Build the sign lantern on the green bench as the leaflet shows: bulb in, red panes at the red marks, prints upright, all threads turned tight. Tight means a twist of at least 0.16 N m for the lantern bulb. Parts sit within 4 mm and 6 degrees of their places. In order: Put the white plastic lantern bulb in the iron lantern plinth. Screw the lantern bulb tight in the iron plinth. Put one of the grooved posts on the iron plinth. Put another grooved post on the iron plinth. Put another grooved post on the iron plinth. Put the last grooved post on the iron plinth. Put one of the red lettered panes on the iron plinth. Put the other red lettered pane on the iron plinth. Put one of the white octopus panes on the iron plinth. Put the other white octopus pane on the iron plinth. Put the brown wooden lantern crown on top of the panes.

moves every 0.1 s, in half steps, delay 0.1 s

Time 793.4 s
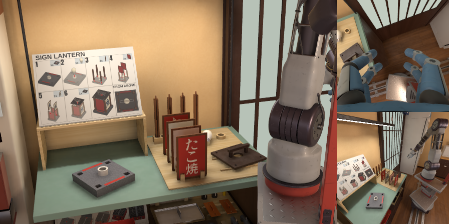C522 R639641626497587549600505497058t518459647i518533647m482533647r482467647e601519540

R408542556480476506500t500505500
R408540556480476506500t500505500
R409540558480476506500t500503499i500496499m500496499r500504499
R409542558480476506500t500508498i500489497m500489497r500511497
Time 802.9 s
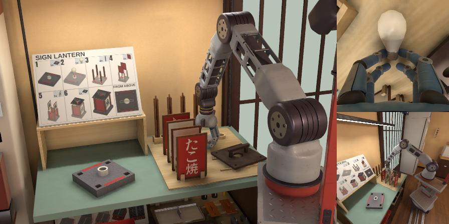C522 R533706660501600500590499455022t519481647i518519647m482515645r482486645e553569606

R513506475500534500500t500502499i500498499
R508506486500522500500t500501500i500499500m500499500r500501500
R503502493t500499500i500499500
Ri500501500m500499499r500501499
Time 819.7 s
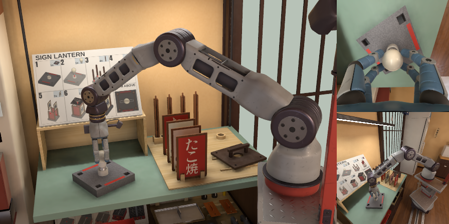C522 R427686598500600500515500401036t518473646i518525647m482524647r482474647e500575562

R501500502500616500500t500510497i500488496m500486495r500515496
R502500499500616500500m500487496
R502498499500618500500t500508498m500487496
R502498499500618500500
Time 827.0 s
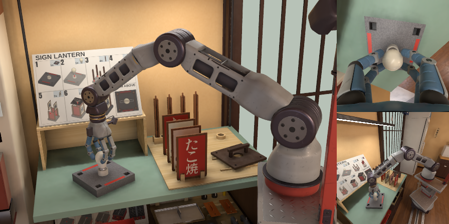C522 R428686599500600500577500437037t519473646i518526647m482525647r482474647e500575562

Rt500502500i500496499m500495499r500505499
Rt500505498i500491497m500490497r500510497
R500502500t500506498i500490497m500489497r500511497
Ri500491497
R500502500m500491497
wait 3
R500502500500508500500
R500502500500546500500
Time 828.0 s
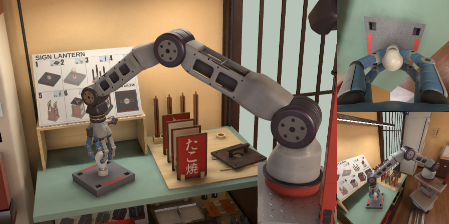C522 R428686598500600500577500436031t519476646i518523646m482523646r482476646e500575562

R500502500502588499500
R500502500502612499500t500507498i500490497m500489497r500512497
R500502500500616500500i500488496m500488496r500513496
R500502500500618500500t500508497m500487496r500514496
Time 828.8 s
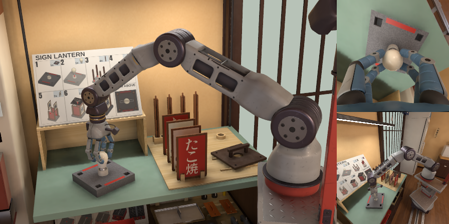C522 R427687598500600500446500416031t519476646i518523646m482523646r482476646e500575562

R500502500500616500500
R500502500500618500500
R502502499499618498500
R502502499499616498500
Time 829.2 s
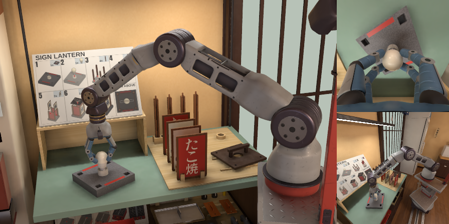C522 R427687599500600500401500484031t519476646i518523646m482523646r482476646e500576562

R502502499500616500500
R502502499500618500500
R502500499500618500500
R502502499500616500500
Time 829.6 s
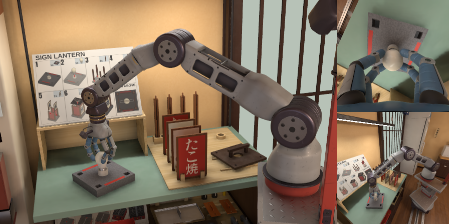C522 R427687599500600500415500553031t519477645i518523646m482523646r482476646e500576562

R502502499500616500500
R500500500500618500500
R500500500500618500500
R499502498500616500500
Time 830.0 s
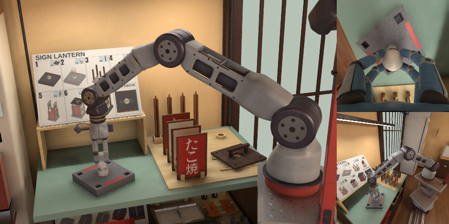C522 R427687599500600500493500600031t519477645i518523646m482523646r482476646e500576562

R499502498500616500500
R500500500500616500500
R500500500500618500500
R500500500500618500500
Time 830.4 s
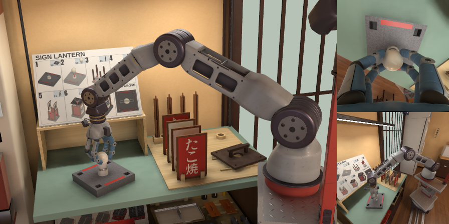C522 R427687599500600500561500579031t519477645i518523646m482523646r482476646e500576562

R500500500500616500500
R500500500500616500500
R500500500500610500500
R500500500500572500500
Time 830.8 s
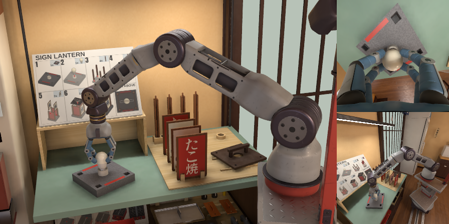C522 R428687599500600500600500498031t519477645i518523646m482523646r482476646e500576562

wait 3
Rt500503499i500494498m500493498r500507498
Rt500499500i500499500m500499500r500501500
Ri500501500m500501500r500499500
hold
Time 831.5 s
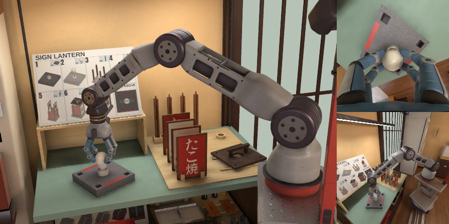C522 R428687599500600500597500477034t519475646i518525646m482524646r482475647e500576562

Rt500499500i500501500m500501500r500499500
Ri500501500m500501500
Rt500495500i500505500m500505500r500496500
R500502500500492500500t500496500r500495500
R500502500500456500500
R500500500500414500500i500502500m500502500
R500498500500390500500t500499501
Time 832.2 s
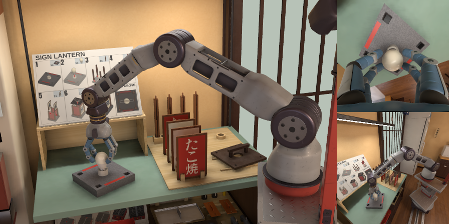C522 R428687599500600500598500482042t519471646i518529646m482529647r482471647e500576562

R499500498500386500500i500501500m500501500
R499500498500386500500t499499501
R500500500500386500500
R501500502500386500500
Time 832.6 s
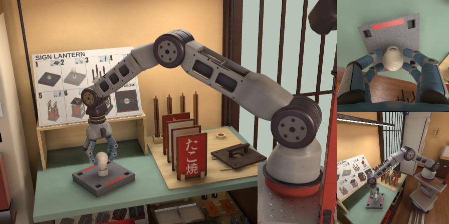C522 R427687598500600500578500563045t519469647i518530646m482530647r482469647e500576562

R500500500498386501500
R500500500498384501500
R500500500500384500500
R500500500500386500500
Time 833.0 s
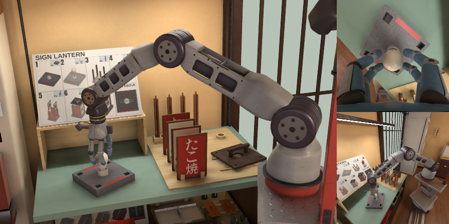C522 R427687598500600500507500600045t518469647i518530646m482530647r482469647e500576562

R500500500500386500500
R500500500500386500500
R500500500500386500500
R500500500500386500500
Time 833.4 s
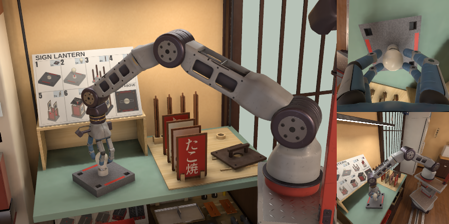C522 R428687599500600500440500580045t518469647i518530646m482530647r482469647e500576562

R500500500500386500500
R500500500500384500500
R500500500499384498500
R500500500499386498500
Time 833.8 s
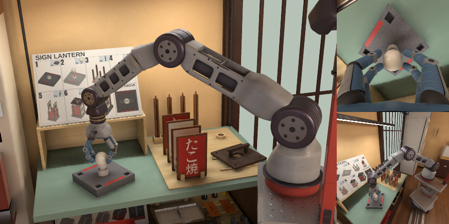C522 R427687598500600500401500511045t518469647i518530646m482530647r482469647e500576562

R500500500498386501500
R500500500498386501500
R500500500500386500500
R500502500500386500500
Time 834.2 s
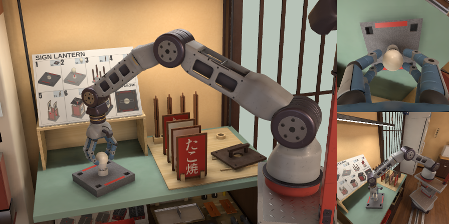C522 R427687598500600500424500435045t518469647i518531646m482530647r482469647e500576562

R500500500500384500500
R500500500500384500500
R500500500500386500500
R500500500500386500500
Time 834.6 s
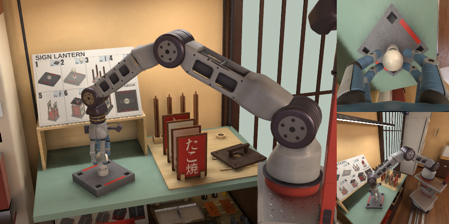C522 R427687599500600500496500400045t518469647i518531646m482530647r482469647e500576562

R500500500500392500500t500502500i500499500m500498500r500502500
R500500500500418500500t500506500i500495500m500495500r500505500
R500500500500452500500
R500500500500480500500t500506500i500495500m500495500r500505500
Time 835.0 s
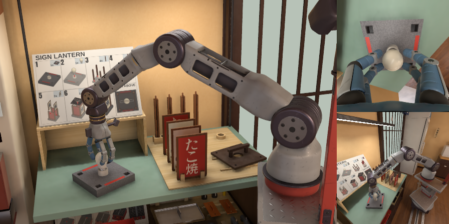C522 R427687598500600500567500426044t518470647i518530646m482530647r482470647e500576562

R500500500500494500500t500503500i500495500m500495500r500505500
Rt500500499i500495500m500495500r500505500
Rt500503499i500498499m500498499r500503499
Rt500507498i500493498m500493498r500507498
Rt500509498i500492497m500491497r500510497
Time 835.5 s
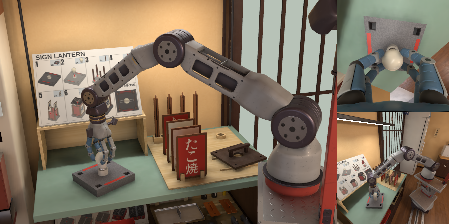C522 R427687599501600500577500437033t518475647i518525646m482525647r482475647e500576562

R500500500500508500500i500491498
R500500500500546500500
R500500500500586500500
R500500500500610500500
R500500500500614500500t500508498i500490497m500489497r500510497
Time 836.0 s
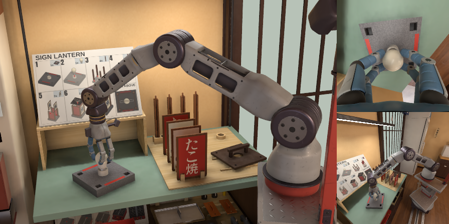C522 R427687599500600500555500416032t518476647i518524646m482524646r482476646e500576562

R500500500500616500500t500509498i500489497m500488497r500511497
R500500500500616500500t500510497i500488496m500487496r500512496
R500500500500616500500
R500500500500616500500
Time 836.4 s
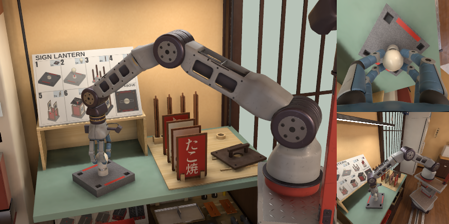C522 R427688599500600500476500403031t519477647i518524646m482524646r482476646e500576563

R500498500500614500500
R500498500502614499500
R500498500502616499500
R500498500500616500500
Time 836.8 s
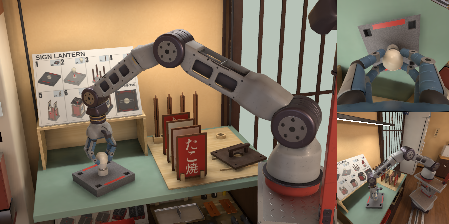C522 R427688599500600500413500451031t519477647i518524646m482524646r482477646e500576562

R500498500500616500500
R500498500500616500500
R500498500500614500500
R500498500500614500500
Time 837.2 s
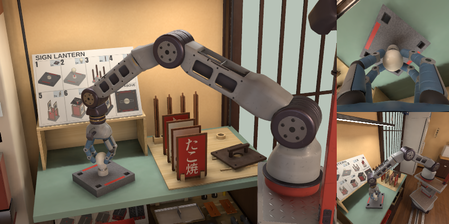C522 R427688599500600500405500531031t519477647i518524646m482524646r482476646e500576562

R500500500502616499500
R500498500502616499500
R500498500500616500500
R500498500500614500500
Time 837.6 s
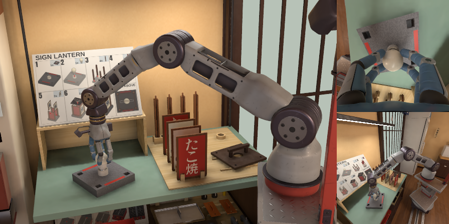C522 R427688599501600500458500591031t519477647i518524646m482524646r482476646e500576562

R500498500500614500500
R500498500500610500500
R500498500500582500500
R502498499500550500500
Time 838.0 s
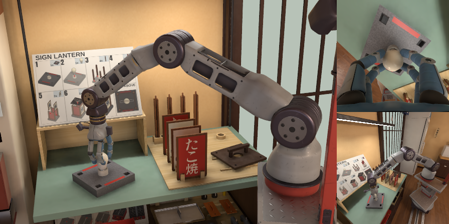C522 R427688599500600500536500593031t519477647i518523646m482524646r482477646e500576563

R502498499500522500500
hold
hold
R500498500t500507498i500491498m500490498r500509498
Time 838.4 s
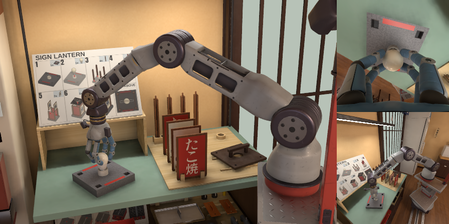C522 R427688599500600500555500584031t519477647i518523646m482524646r482477646e500576563

R500498500500504500500t500502499i500497499m500497499r500503499
Rt500499500i500501500m500501500r500499500
hold
Rt500499500
Ri500501500m500501500r500499500
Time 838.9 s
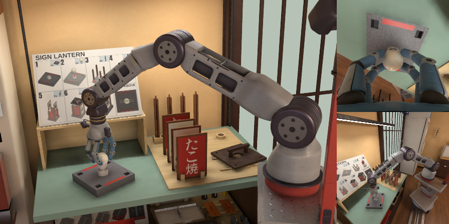C522 R427688599500600500556500583034t519475647i518525646m482525646r482475646e500576562

Rt500497500i500503500m500503500r500497500
Rt500494500i500506500m500506500r500494500
Ri500506500m500505500
Rt500497500i500503500m500503500r500497500
hold
